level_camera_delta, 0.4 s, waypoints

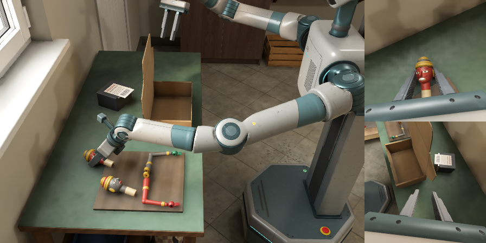R -64 712 1506, -23 89 -39, -86 0 50, 40. L -322 946 944, -55 80 23, 39 0 92, 51. Base. Camera 967, 0 63 78, 100 0 0

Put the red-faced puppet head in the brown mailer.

R500500500 L513412503500498500493 B500500500
